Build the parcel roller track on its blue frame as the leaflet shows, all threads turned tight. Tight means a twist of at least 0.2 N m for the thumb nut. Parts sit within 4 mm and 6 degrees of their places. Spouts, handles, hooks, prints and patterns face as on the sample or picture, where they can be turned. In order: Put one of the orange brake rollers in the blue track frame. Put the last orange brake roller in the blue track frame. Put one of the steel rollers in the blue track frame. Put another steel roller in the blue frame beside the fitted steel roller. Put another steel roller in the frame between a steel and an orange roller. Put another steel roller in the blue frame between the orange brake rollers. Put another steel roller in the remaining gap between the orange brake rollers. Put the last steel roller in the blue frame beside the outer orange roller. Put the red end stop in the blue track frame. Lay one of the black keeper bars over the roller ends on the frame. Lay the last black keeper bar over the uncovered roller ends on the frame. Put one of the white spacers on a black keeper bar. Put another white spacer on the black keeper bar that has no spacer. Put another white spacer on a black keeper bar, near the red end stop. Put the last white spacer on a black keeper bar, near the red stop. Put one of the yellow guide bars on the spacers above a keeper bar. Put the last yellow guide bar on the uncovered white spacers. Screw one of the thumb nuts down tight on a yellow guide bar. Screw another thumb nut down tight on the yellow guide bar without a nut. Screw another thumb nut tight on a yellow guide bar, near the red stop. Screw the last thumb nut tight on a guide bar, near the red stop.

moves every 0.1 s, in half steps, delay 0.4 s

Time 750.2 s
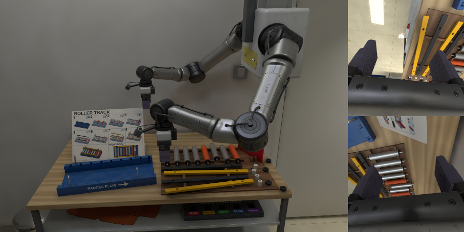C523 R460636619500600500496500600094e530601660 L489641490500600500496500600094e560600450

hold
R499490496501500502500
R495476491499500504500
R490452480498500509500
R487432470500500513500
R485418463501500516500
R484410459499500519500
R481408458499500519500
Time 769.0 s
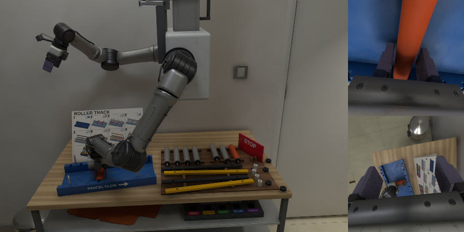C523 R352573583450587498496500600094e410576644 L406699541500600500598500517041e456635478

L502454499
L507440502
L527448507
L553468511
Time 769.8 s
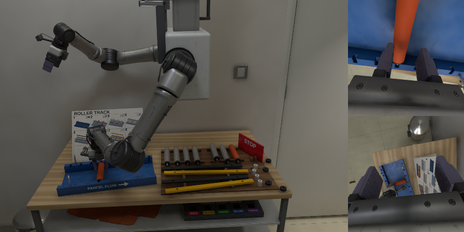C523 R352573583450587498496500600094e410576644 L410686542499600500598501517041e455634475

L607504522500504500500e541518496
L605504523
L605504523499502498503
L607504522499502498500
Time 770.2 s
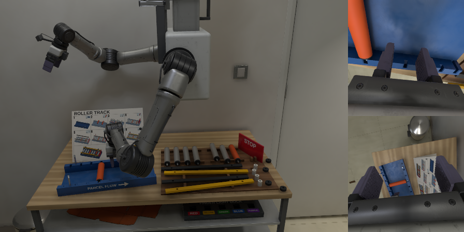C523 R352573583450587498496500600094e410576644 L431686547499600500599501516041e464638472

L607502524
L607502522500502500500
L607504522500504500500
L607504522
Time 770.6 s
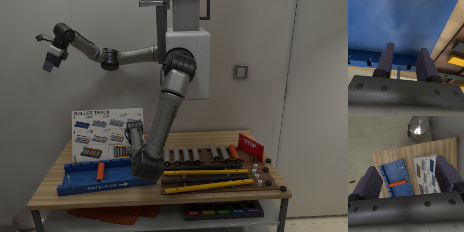C523 R352573583450587498496500600094e410576644 L454687552500600500599500514041e473642472

L606504525
L606502525499502498500
L607502522
L607504522500504500500
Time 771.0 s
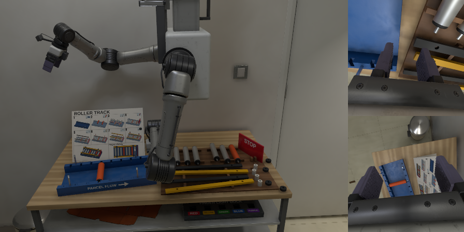C523 R352573583450587498496500600094e410576644 L478687557499600500599501512044e485647475

L607504522e553510524
L607502522e554508526
L605502523500502500500
L605502523
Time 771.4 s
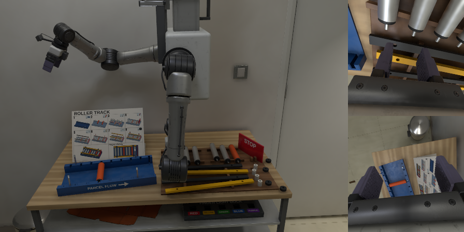C523 R352573583450587498496500600094e410576644 L501688562500600500599500511044e498650480

L607502522502502499500
L607504522502504499500
L607504522e556496533
L607502522499502498500e555494536
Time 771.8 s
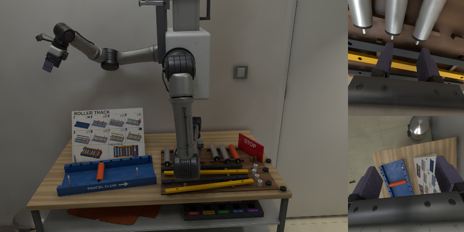C523 R352573583450587498496500600094e410576644 L524689567499600500600501509044e510652486

L605502523499502498500e559492537
L607502522e561488536
L602502522500502500500
L594502520500504500500
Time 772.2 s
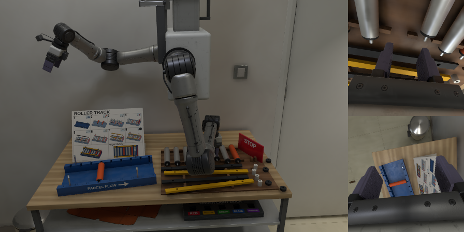C523 R352573583450587498496500600094e410576644 L547689572499600500600501507044e524652492

L572502516
L547500509
L522500504
L509500502
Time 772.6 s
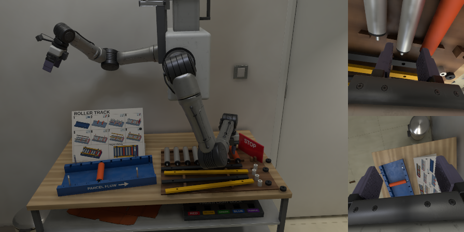C523 R352573583450587498496500600094e410576644 L570690576499600500600501506044e537649500

L502500501
hold
hold
L501508510
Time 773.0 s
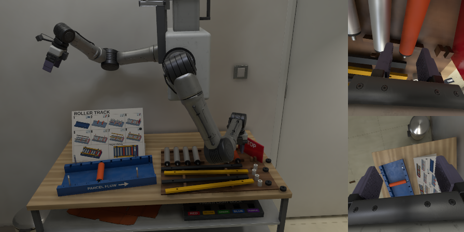C523 R352573583450587498496500600094e410576644 L579690578500600500600500505044e544647505

L501516523
L501522533
L502528535
L501532523500502500500
L499532511e490504515
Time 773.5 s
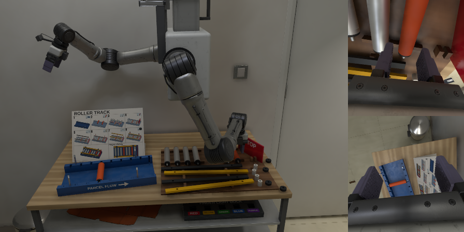C523 R352573583450587498496500600094e410576644 L579691579500600500600500505044e544647506

L501528502e490504507
L501522502
L500512500
hold
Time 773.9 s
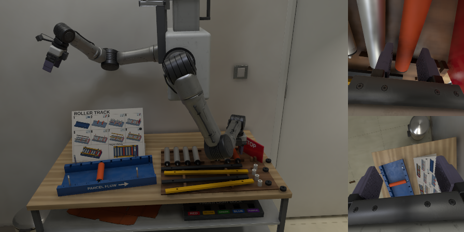C523 R352573583450587498496500600094e410576644 L580697586500600500600500504044e544646512

hold
L500500500502500499481
hold
L500502500
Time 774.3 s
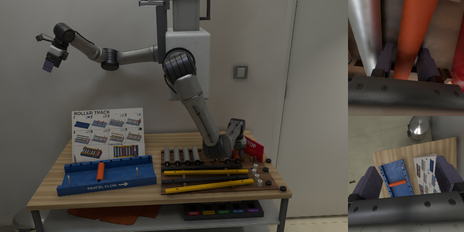C523 R352573583450587498496500600094e410576644 L580701586500600500600500504044e543647513

hold
hold
hold
hold
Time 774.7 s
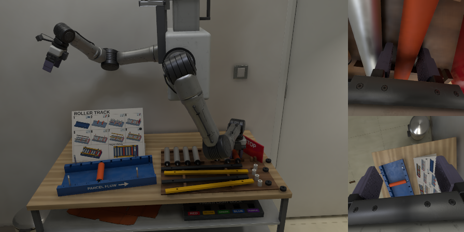C523 R352573583450587498496500600094e410576644 L580701586500600501600500504044e543647513

hold
L500480500
L500460500
L496442499
L488434495
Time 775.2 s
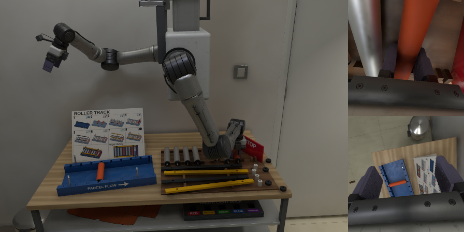C523 R352573583450587498496500600094e410576644 L580702586500600501600500504031e543647513

L466446489e485506484
L438468481498498501500e465514475
L411484474498496501500e454520464
L402488471500496500500e448520457
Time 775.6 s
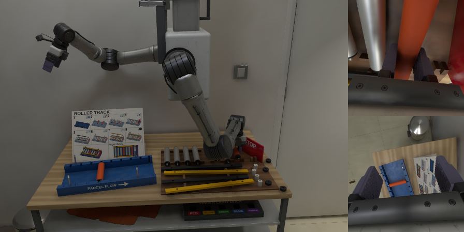C523 R352573583450587498496500600094e410576644 L579694586500600501600500504031e544647512

L399488470e444516458
L397488470500498500500e442512461
L395490471500496500500e440510461
L397490470501496502500e441508463
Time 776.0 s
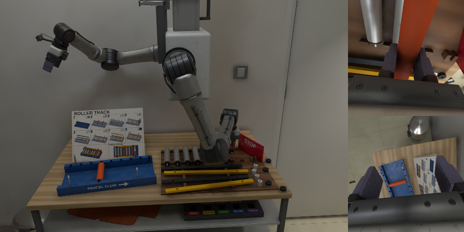C523 R352573583450587498496500600094e410576644 L570686583500600500600500505031e538649506

L397488470e444506465
L397488468500498500500e442504465
L397490470500496500500e442500465
L397490470e442498467
